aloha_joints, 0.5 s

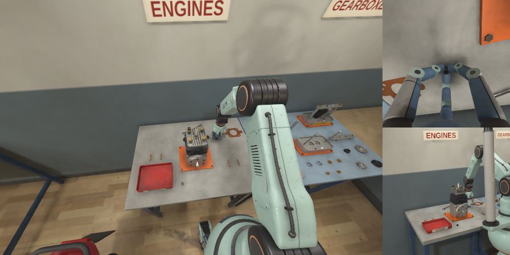R joints 5 49 90 1 35 -51, 537 -51 14, 0 0 -100, 70 71 -1, 8, tips 0 -12 146, 10 6 146, -10 6 146. Torso joints 296. Base. Head -8 50. Camera 47 199 744, 64 -9 -77, -14 -99 0
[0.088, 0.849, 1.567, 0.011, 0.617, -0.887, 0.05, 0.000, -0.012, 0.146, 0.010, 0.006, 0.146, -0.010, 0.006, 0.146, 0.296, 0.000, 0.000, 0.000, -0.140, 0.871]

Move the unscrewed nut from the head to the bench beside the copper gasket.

[0.088, 0.851, 1.567, 0.010, 0.615, -0.886, 0.11, 0.000, -0.017, 0.145, 0.014, 0.008, 0.146, -0.014, 0.008, 0.146, 0.296, 0.000, 0.000, 0.000, -0.139, 0.871]
